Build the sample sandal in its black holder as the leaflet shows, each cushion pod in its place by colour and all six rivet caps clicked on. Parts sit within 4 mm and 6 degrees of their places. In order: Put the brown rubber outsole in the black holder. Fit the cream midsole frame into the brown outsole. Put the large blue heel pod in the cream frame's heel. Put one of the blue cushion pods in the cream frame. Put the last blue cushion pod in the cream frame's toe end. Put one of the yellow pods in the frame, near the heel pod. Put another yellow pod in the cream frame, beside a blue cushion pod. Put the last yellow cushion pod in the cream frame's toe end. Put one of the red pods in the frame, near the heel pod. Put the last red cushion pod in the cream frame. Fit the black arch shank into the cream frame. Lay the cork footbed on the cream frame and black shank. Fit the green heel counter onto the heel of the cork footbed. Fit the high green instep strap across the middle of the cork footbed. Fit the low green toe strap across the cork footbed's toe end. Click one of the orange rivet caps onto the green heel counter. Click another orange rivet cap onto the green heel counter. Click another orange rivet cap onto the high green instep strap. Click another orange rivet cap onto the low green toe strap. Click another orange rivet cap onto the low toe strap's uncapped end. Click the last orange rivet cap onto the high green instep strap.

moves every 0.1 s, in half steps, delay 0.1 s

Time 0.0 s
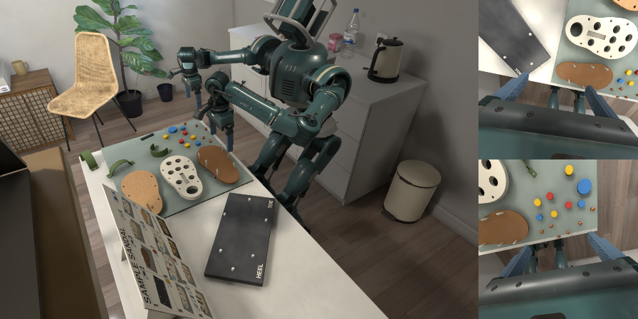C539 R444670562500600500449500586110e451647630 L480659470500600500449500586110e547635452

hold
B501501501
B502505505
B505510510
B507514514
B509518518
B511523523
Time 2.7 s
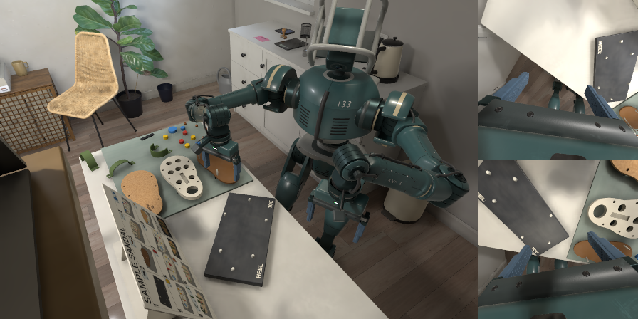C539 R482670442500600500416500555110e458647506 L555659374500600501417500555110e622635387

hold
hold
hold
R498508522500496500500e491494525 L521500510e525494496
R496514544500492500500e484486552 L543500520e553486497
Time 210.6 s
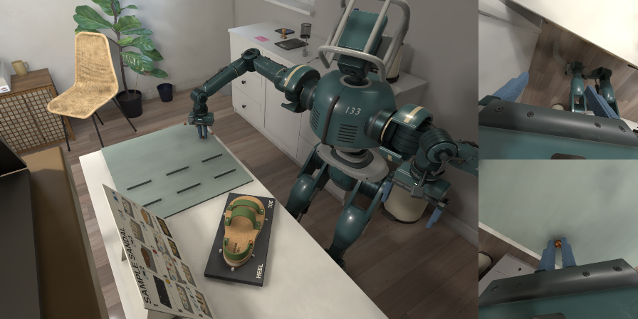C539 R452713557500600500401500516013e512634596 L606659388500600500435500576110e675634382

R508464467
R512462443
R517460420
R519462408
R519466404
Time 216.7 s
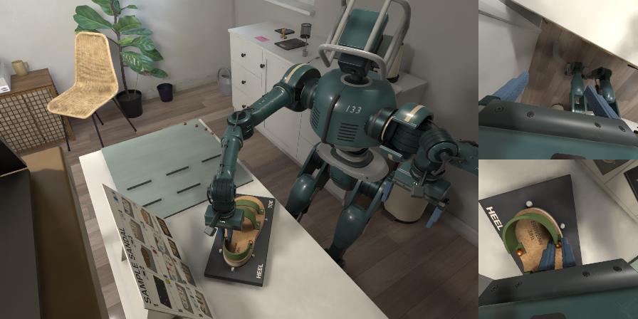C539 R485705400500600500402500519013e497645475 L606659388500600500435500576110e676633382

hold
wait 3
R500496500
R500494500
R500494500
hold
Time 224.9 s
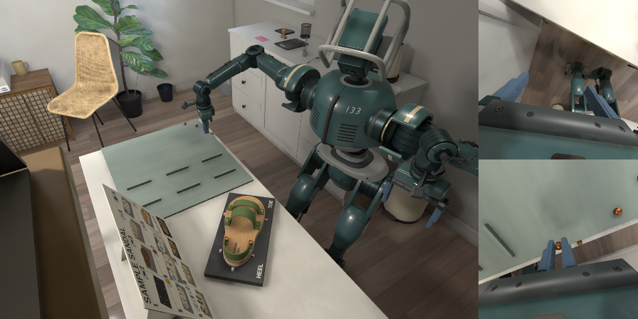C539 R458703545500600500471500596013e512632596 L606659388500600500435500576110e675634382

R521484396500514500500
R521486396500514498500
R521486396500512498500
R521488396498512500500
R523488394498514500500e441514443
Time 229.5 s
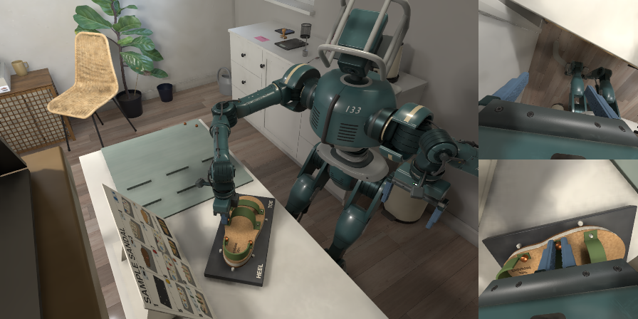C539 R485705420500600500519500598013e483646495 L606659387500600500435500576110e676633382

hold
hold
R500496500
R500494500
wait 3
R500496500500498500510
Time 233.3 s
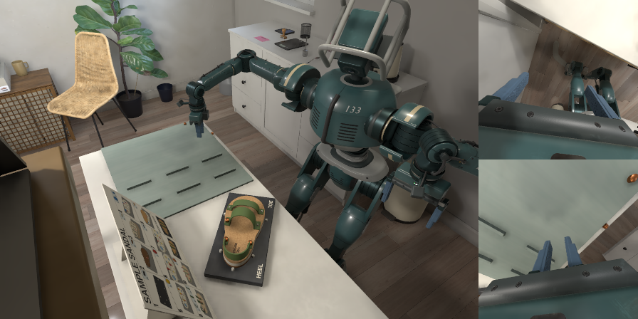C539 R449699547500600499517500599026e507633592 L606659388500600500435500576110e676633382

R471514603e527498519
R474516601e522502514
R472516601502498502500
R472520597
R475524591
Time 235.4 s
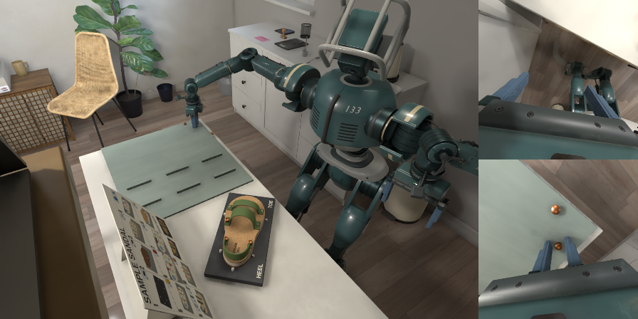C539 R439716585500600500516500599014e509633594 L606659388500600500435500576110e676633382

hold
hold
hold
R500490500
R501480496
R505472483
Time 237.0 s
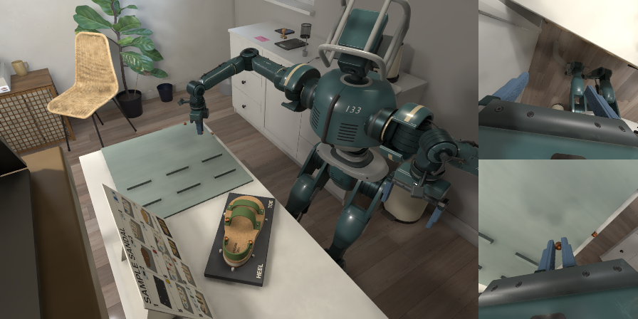C539 R453700539500600500517500599013e506634592 L606659388500600500435500576110e676633382

R530488400
R530488400
R530488400
R530490400
R531490398
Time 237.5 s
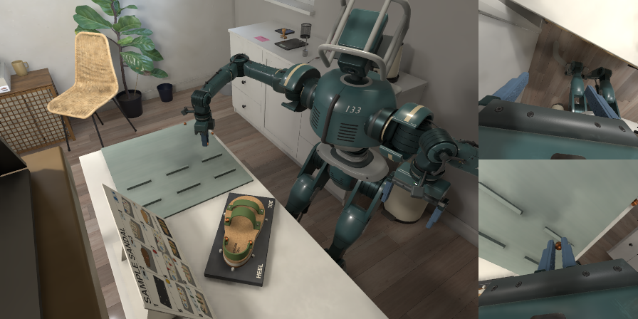C539 R462697512500600501517500599013e493638580 L606659388500600500435500576110e676633382

R531490398e449510434
R532492400e452502428
R530494400
R530494400
R530494400498502500500
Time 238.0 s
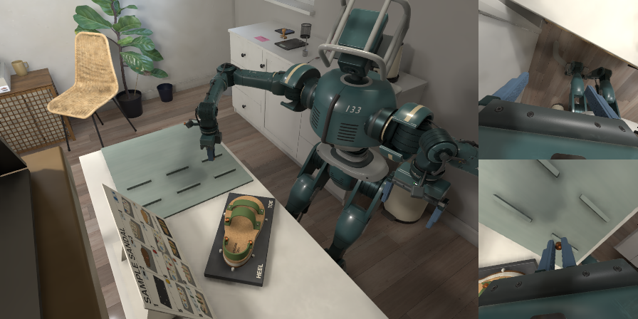C539 R471695484500600501517499599013e480640558 L606659388500600500435500576110e676633382

R530496400
R530498400
R531500398
R531502398e491502401
R530504400e498496398
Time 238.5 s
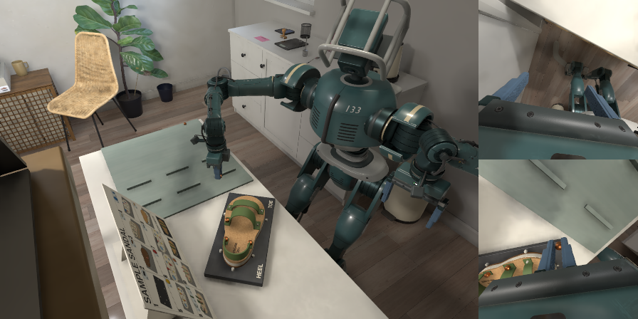C539 R478695458500600500518500598013e475642531 L606659388500600500435500576110e676633382

R529508408e505502405
R527512418
R519518438
R511522463
R505514483
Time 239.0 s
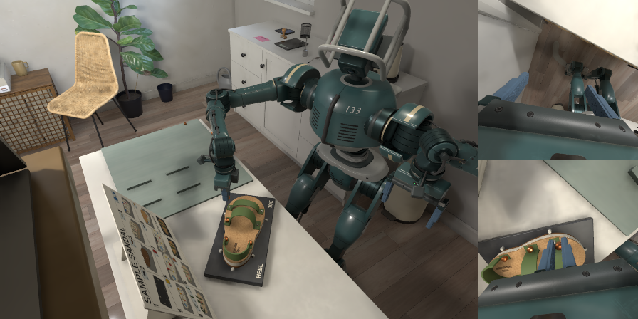C539 R485698437500600500518500598013e477644511 L606659387500600500435500576110e676634382

hold
hold
hold
R500502500
R502506500
R502508500
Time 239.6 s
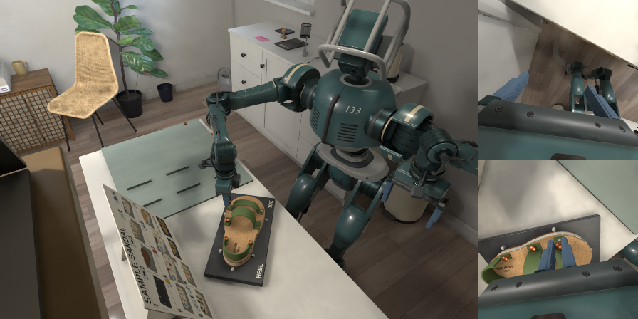C539 R486700436500600500518500598013e477645510 L606659388500600500435500576110e676634382

R502510500
R502510500
R502508500
R500508500
R500510500
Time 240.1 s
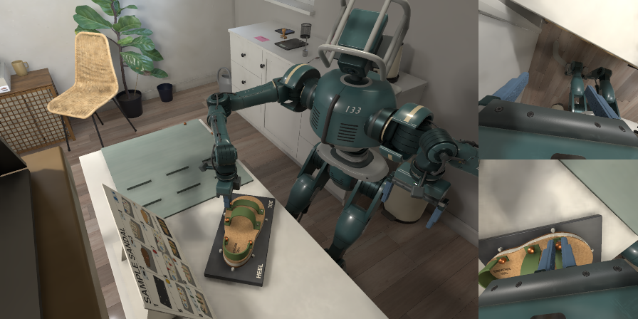C539 R486702436500600500518500598013e477646511 L606659388500600500435500576110e676634382

R500510500
R500508500
R500506500
R500504500
R500504500
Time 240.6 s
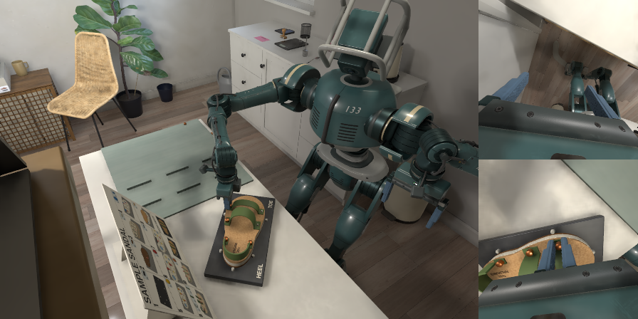C539 R486704436500600500518500598013e477647511 L606659388500600500435500576110e676634382

R500508500
R500512500
R500500500
hold
hold
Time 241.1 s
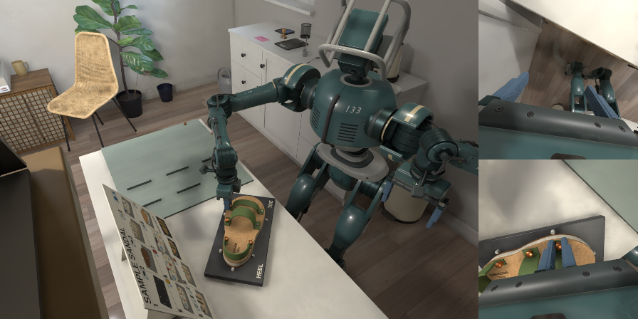C539 R486704436500600500518500598013e477647510 L606659387500600500435500576110e676634382

hold
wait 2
R500496500
R500494500
hold
hold
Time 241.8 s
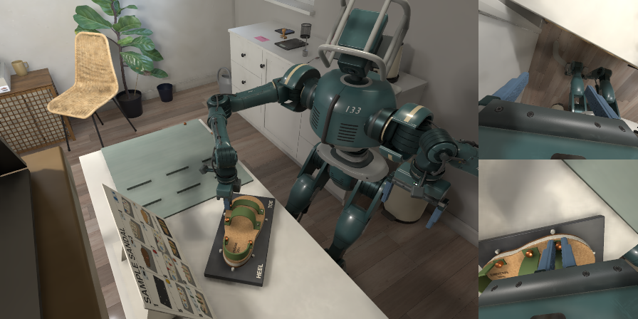C539 R486704436500600500518500598013e477647510 L606659387500600500435500576110e676634382

hold
R500498500500500500510
R500498500500500500506
hold
hold
R500496502
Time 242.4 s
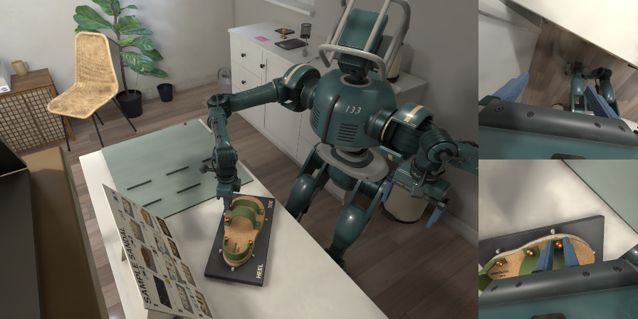C539 R486704436500600500518500598019e477647510 L606659388500600500435500576110e676634382

R500486502
R496478509
R491474525
R483474548
R473478570
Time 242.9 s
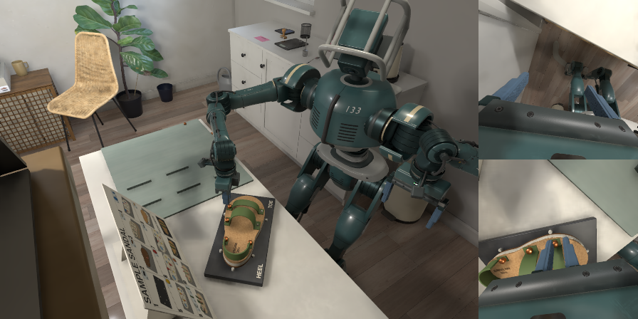C539 R484698441500600500518500598019e476644516 L606659387500600500435500576110e676634382

R466484587
R463490595
R462494597502500498507e503490596
R463496595e509486595
R463498595
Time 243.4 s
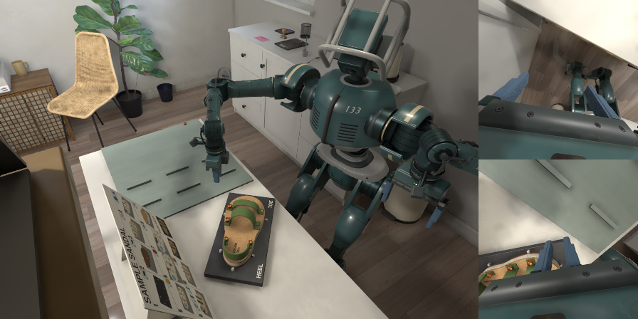C539 R473695469500600500518500598026e476642542 L606659387500600500435500576110e676634382

R462500597
R464500597
R464500597500498500500
R462502597
R462504597
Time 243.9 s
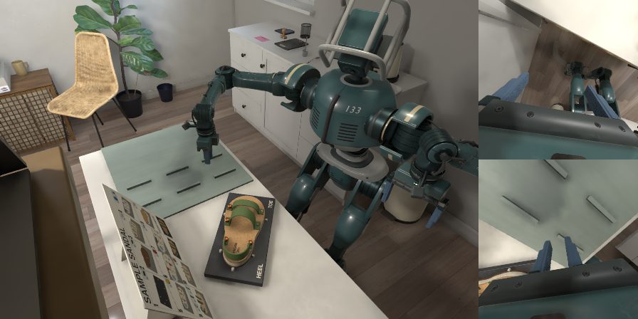C539 R463695494500600500517500599026e484640566 L606659388500600500435500576110e676633382

R462504597
R462504597
R463504595
R463506595
R462506597
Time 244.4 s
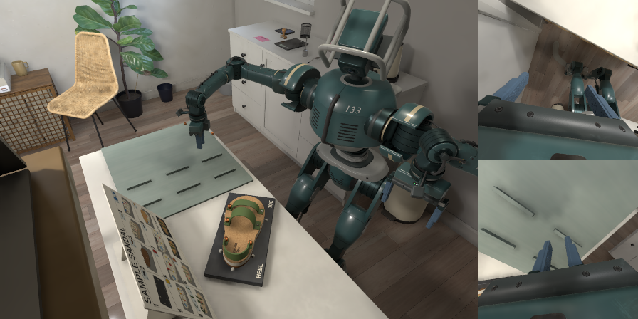C539 R453696520500600500517500599026e495637582 L606659388500600500435500576110e676633382

R462506597
R462508597
R463510595
R464510595
R464510597e517500517
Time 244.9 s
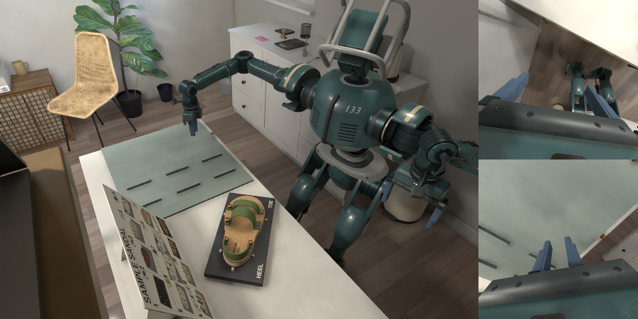C539 R441699550501600500517500599026e503634590 L606659388500600500435500576110e676633382

R462512597e512502510
R463512595e505502505
R463514595502498500500
R463518595
R466522589
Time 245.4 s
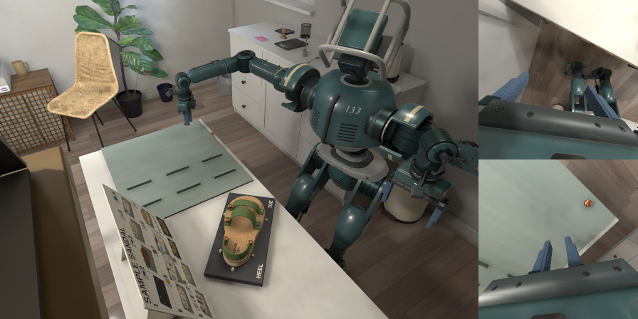C539 R432702574501600500516500599026e504635590 L606659388500600500435500576110e676634382

R469524584
R474526566
R482526543
R490520523
R496510509
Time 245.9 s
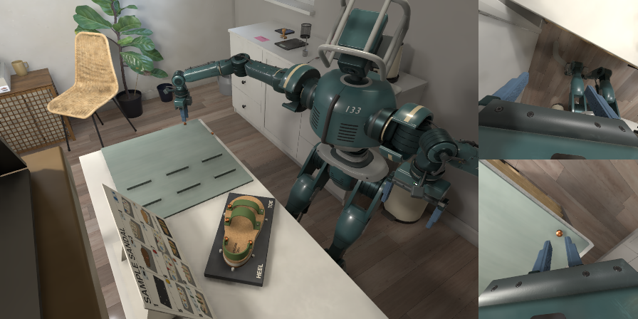C539 R426709589501600500516500599026e499637586 L606659388500600500435500576110e676634382

hold
hold
hold
hold
R498514500
R498530500
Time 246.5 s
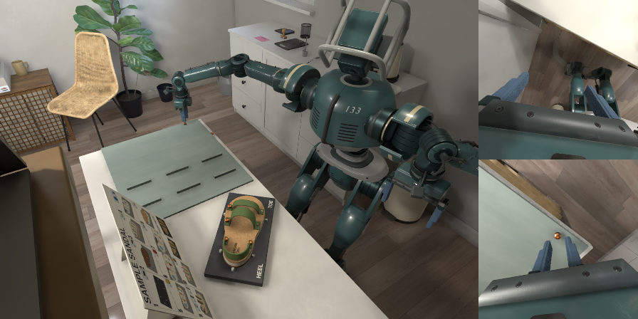C539 R426710589500600500516500599026e498637585 L606659388500600500435500576110e676634382

R500532500
R500524502
R500514500
hold
hold
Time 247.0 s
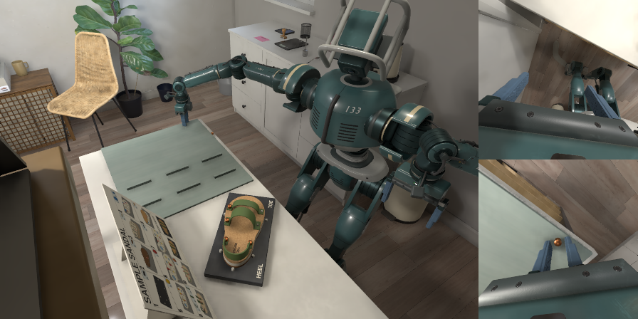C539 R426716589500600500516500599026e497638584 L606659388500600500435500576110e676634382

R500498500500500500481
hold
R500500500
hold
hold
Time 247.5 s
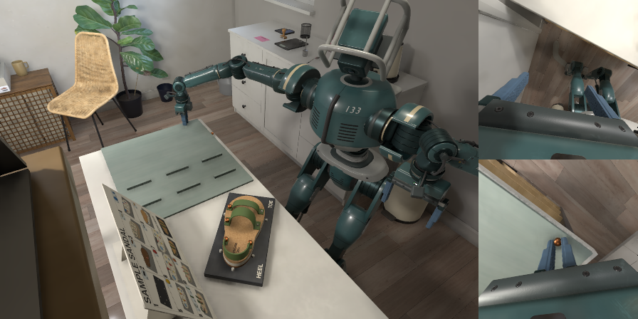C539 R426716589500600500516500599013e497638584 L606659388500600500435500576110e676634382

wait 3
R500490500
R502480498
R509472483
R519466465
R533464443
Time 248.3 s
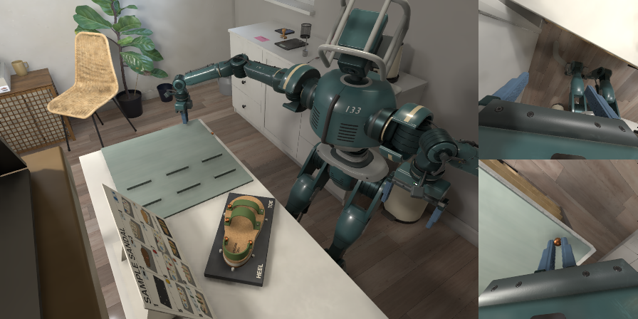C539 R428710586500600500516500599013e501636587 L606659388500600500435500576110e676634382

R544464423
R549468411
R551472408e525494519
R553474408e518502513
R553476408
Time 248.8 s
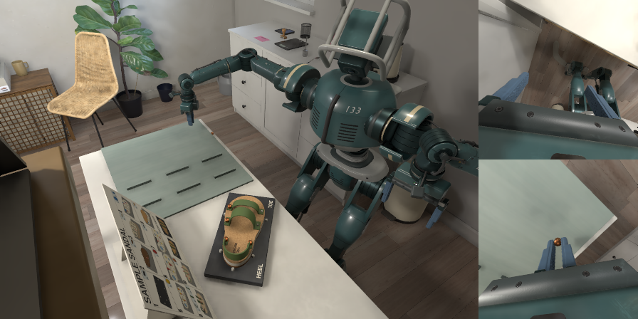C539 R440702565500600501516499599013e509633593 L606659388500600500435500576110e676634382

R554478404
R554478404498502500500
R554480404
R554482404
R552484404
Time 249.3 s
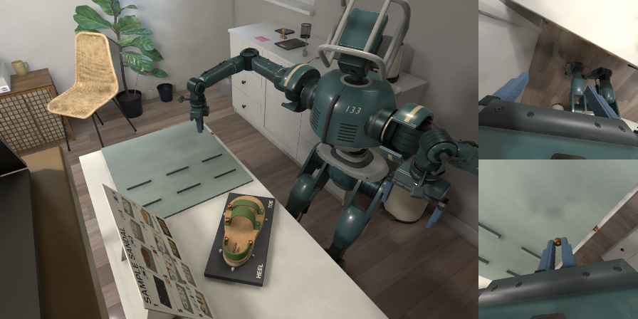C539 R456695536499600500517500599013e507634592 L606659388500600500435500576110e676634382

R554484406
R554484404
R554486404
R554488406
R552488406
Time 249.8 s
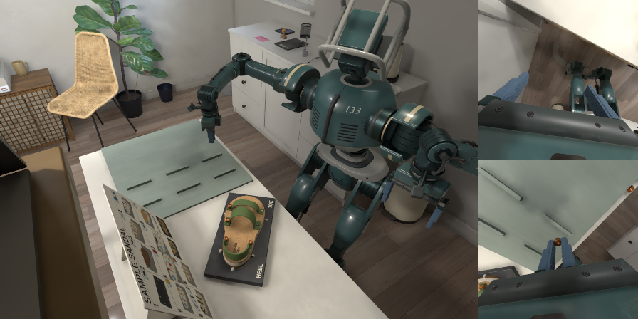C539 R470692513499600500517500599013e495637582 L606659388500600500435500576110e676634382

R552488404e443510431
R554488404e445502423
R554490406e449508412
R554492406e453508402
R554494404
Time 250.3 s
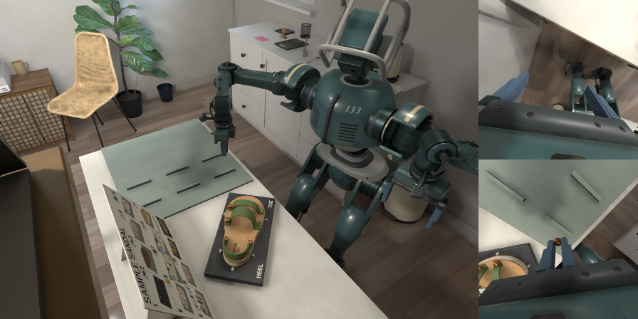C539 R485689487500600500517500599013e480639558 L606659388500600500435500576110e676634382

R554494404
R556496404498502498500
R556500404
R554502404
R554506404
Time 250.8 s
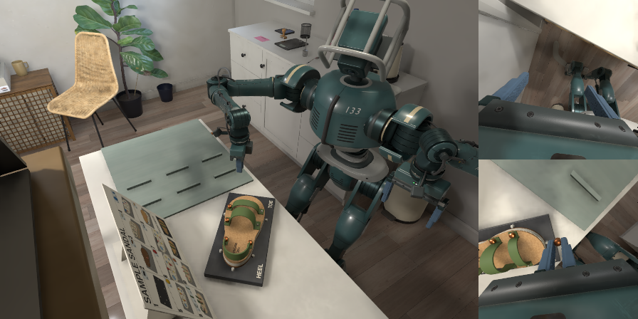C539 R500688460500600500518500598013e475641527 L606659388500600500435500576110e675634382

R554510406
R551516408
R548528415
R542536426e528510422
R527540450
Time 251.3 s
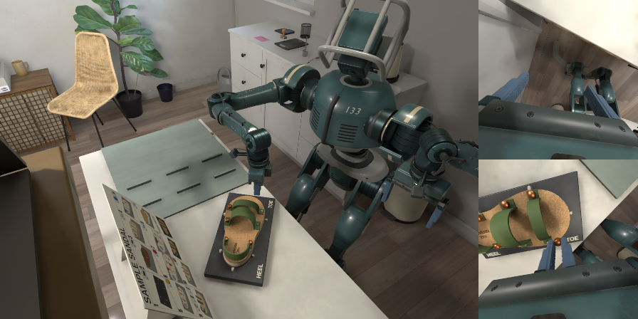C539 R514693435501600501518499598013e481644500 L606659387500600500435500576110e675634382

R513538474
R503524492
R498508498
hold
hold
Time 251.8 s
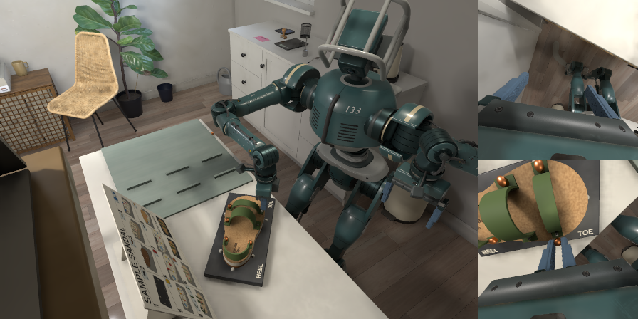C539 R517699430500600500518500598013e482646497 L606659388500600500435500576110e676634382

hold
R498502502500500502500
R498506502
R496510501
R496510501
R498510500
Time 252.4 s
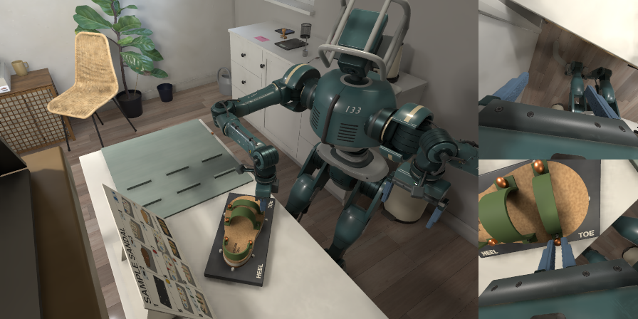C539 R516701430500600500518500598013e482647497 L606659388500600500435500576110e676634382

R500510500502500502500
R500510500
R500508500500500500500
R500508500
R500508500
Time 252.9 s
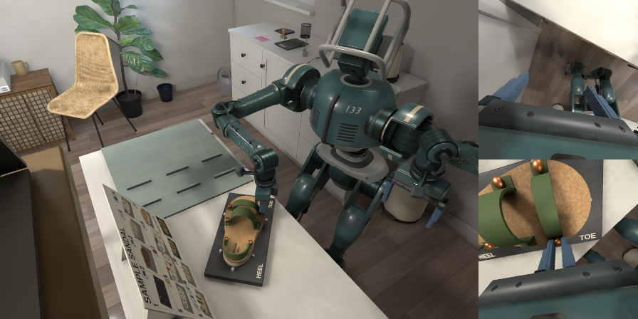C539 R516703430499600500518500598013e482648497 L606659388500600500435500576110e676634382

R500506500
hold
R500506500
R500510500
R500500500
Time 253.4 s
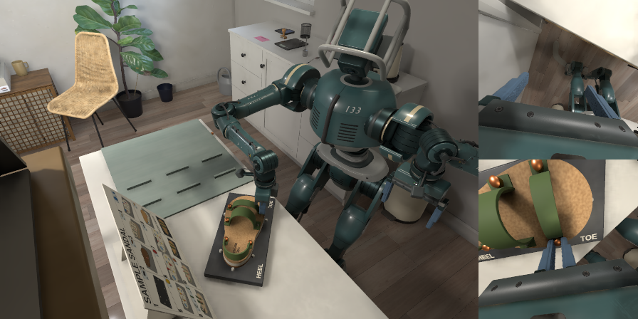C539 R516704430499600500518500598013e483649497 L607659388500600500435500576110e676633382

hold
hold
hold
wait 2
R502496502
R502494502
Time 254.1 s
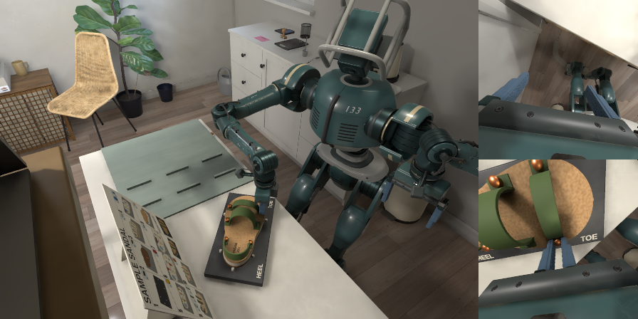C539 R516704430499600500518500598013e482649497 L606659387500600500435500576110e676634382

R500494500
hold
hold
hold
R500498500500500500510
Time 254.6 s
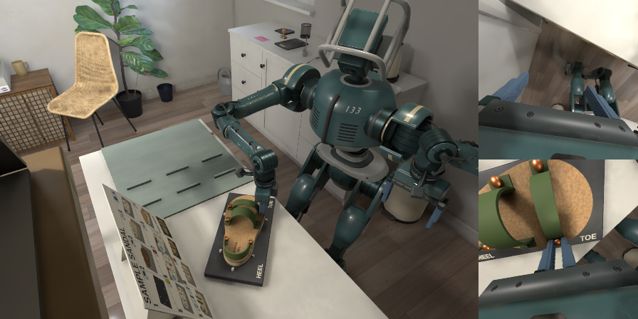C539 R516704430499600500518500598013e482649497 L606659387500600500435500576110e676634382

R500498500500500500506
hold
hold
R500496500
R500472500
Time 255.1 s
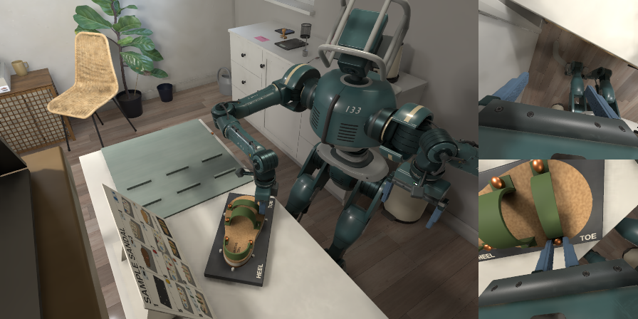C539 R516703430499600500518500598019e482649497 L606659388500600500435500576110e676634382

R497446504
R478440518
R454446539502498502500
R433462557501496506500
R421476567501494508507
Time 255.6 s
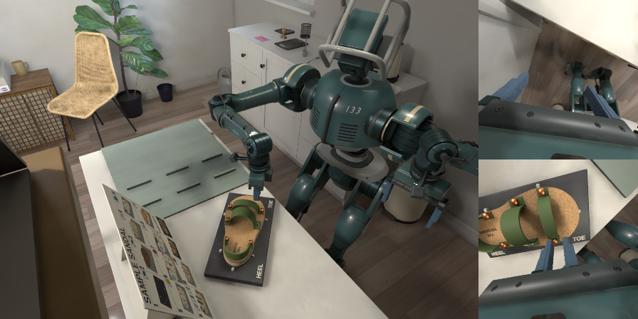C539 R505689440496600500516501599019e478642506 L606659388500600500435500576110e676634382

R418486573502490511500e478480589
R419492577504486513500
R421498579503486517500
R422502581503486519500
R426502584501484516500
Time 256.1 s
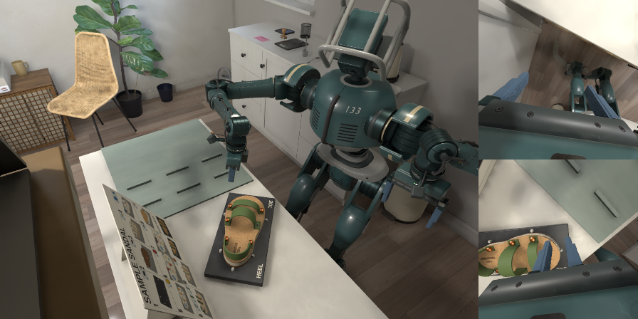C539 R483687461482598500502500600026e474639531 L606659388500600500435500576110e676634382

R429504587501484516500
R433506590501484518500
R439508591501484518500e529492607
R442508593499484518500
R448510596499484518500
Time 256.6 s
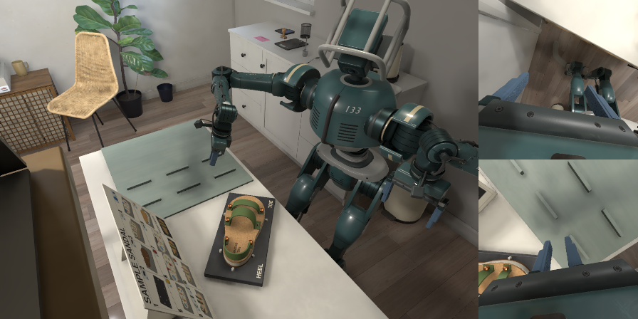C539 R467689484467594496488500599026e481638562 L606659387500600500435500576110e676633382

R456514598499486518500
R460514598497486518500
R467514602497484518500
R473516605497484518500
R481518604495484517500e611482585
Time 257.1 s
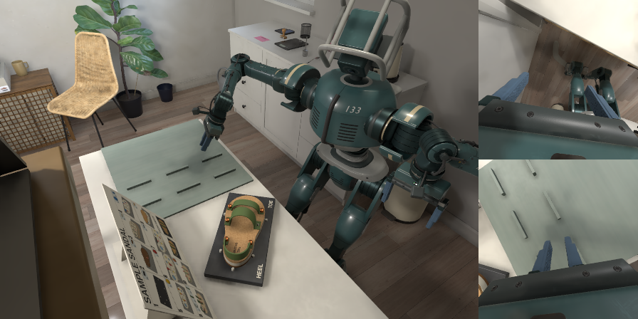C539 R456694515452587486472500596026e504635590 L606659388500600500435500576110e676633382

R487518603495484517500
R496518603495484517500
R502520604495484517500
R510524601493484517500
R516526601493486515500e594462517
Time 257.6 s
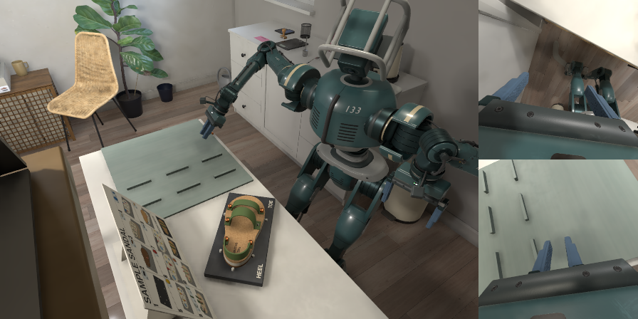C539 R456700543442577473457500590026e535627604 L606659388500600500435500576110e676634382

R523528600494488513500e567452502
R525528596494488511500e532430490
R528530590497492508500
R528532580497496506500
R522532557
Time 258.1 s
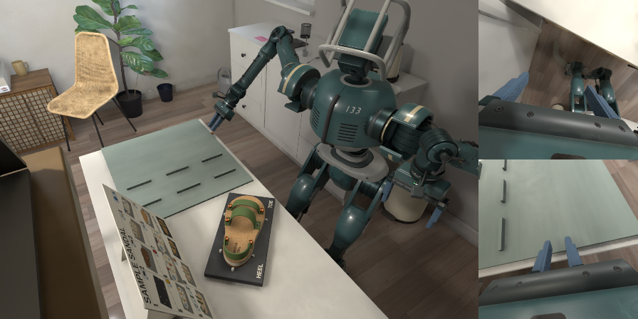C539 R463707566439571466451500587026e542611602 L606659387500600500435500576110e676634382

R514530533
R508518514
hold
hold
hold
R491510496
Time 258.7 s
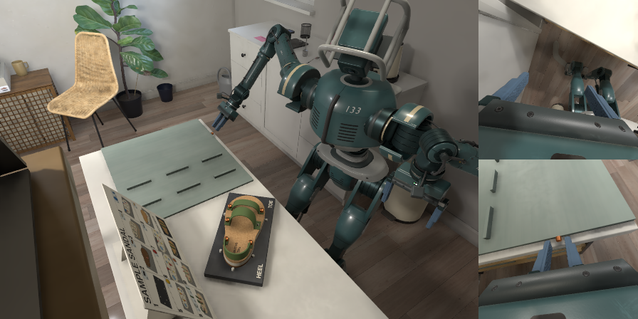C539 R465711570439571465451500587026e541611602 L606659388500600500435500576110e676634382

R483520491
R483524491
R485518491
R489514494
R493508495
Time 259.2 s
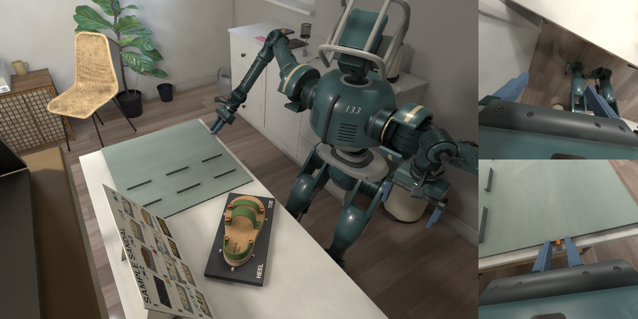C539 R461716568439571465451500587026e539619604 L606659388500600500435500576110e676634382

R496504497
hold
R498502500500498500481
hold
hold
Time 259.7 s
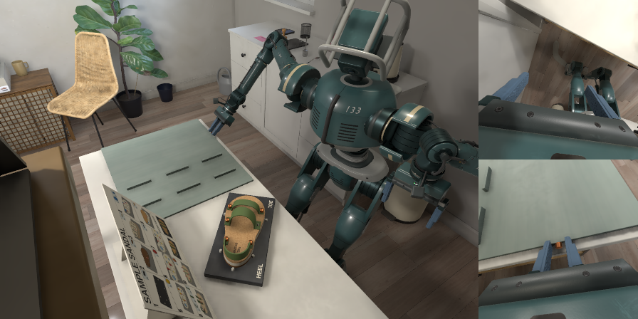C539 R461717568439571464450500586015e538619603 L607659387500600500435500576110e676634382

hold
hold
hold
R500494502503502496500
R502488502505502493500
R503484496506500489500
